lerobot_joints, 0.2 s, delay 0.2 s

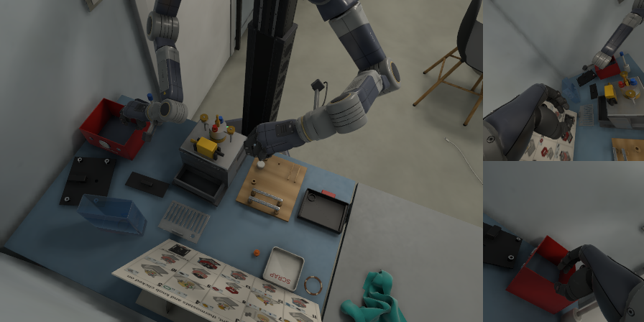R joints 6 30 -59 55 -23 -106 122, 478 -216 133, 6 -36 -93, 15 -92 36, 25, tips 15 27 124, 24 67 126, 7 66 125, -10 40 66, -22 39 60. L joints 79 51 -67 98 91 -78 -49, 459 271 381, 14 -22 -97, -55 79 -26, 19, tips 15 -30 124, 23 -64 125, 6 -64 126, -10 -40 66, -21 -39 59. Torso joints 780. Base. Camera 842 428 1068, -42 -23 -88, -53 85 4
{"right_j1.pos": 5.9, "right_j2.pos": 29.5, "right_j3.pos": -58.7, "right_j4.pos": 55.4, "right_j5.pos": -22.8, "right_j6.pos": -106.2, "right_j7.pos": 121.9, "right_grip.pos": 26, "right_thumb_x.pos": 15.1, "right_thumb_y.pos": 26.8, "right_thumb_z.pos": 124.4, "right_index_x.pos": 23.8, "right_index_y.pos": 66.6, "right_index_z.pos": 125.6, "right_middle_x.pos": 6.7, "right_middle_y.pos": 66.4, "right_middle_z.pos": 125.4, "right_ring_x.pos": -9.8, "right_ring_y.pos": 40.5, "right_ring_z.pos": 65.8, "right_little_x.pos": -21.6, "right_little_y.pos": 38.7, "right_little_z.pos": 59.8, "left_j1.pos": 79.3, "left_j2.pos": 51.4, "left_j3.pos": -67.2, "left_j4.pos": 97.6, "left_j5.pos": 91.4, "left_j6.pos": -78.4, "left_j7.pos": -49.0, "left_grip.pos": 20, "left_thumb_x.pos": 14.9, "left_thumb_y.pos": -29.8, "left_thumb_z.pos": 124.1, "left_index_x.pos": 23.2, "left_index_y.pos": -64.2, "left_index_z.pos": 125.2, "left_middle_x.pos": 6.3, "left_middle_y.pos": -64.4, "left_middle_z.pos": 125.5, "left_ring_x.pos": -9.8, "left_ring_y.pos": -40.2, "left_ring_z.pos": 66.3, "left_little_x.pos": -21.5, "left_little_y.pos": -39.4, "left_little_z.pos": 59.4, "t1.pos": 779.6, "forward.pos": 0.0, "left.pos": 0.0, "turn_left.pos": 0.0}

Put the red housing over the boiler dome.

{"right_j1.pos": 0.0, "right_j2.pos": 31.4, "right_j3.pos": -57.9, "right_j4.pos": 45.1, "right_j5.pos": -18.9, "right_j6.pos": -100.7, "right_j7.pos": 127.4, "right_grip.pos": 26, "right_thumb_x.pos": 15.2, "right_thumb_y.pos": 26.7, "right_thumb_z.pos": 124.4, "right_index_x.pos": 23.3, "right_index_y.pos": 65.8, "right_index_z.pos": 125.1, "right_middle_x.pos": 6.2, "right_middle_y.pos": 65.8, "right_middle_z.pos": 125.0, "right_ring_x.pos": -9.9, "right_ring_y.pos": 40.5, "right_ring_z.pos": 65.8, "right_little_x.pos": -21.4, "right_little_y.pos": 38.6, "right_little_z.pos": 59.8, "left_j1.pos": 79.4, "left_j2.pos": 51.3, "left_j3.pos": -67.3, "left_j4.pos": 97.6, "left_j5.pos": 91.3, "left_j6.pos": -78.4, "left_j7.pos": -49.1, "left_grip.pos": 20, "left_thumb_x.pos": 14.5, "left_thumb_y.pos": -29.1, "left_thumb_z.pos": 124.2, "left_index_x.pos": 23.8, "left_index_y.pos": -64.6, "left_index_z.pos": 125.2, "left_middle_x.pos": 6.6, "left_middle_y.pos": -64.5, "left_middle_z.pos": 125.5, "left_ring_x.pos": -9.8, "left_ring_y.pos": -40.6, "left_ring_z.pos": 66.4, "left_little_x.pos": -21.3, "left_little_y.pos": -39.4, "left_little_z.pos": 59.4, "t1.pos": 780.4, "forward.pos": 0.1, "left.pos": -0.1, "turn_left.pos": 0.0}
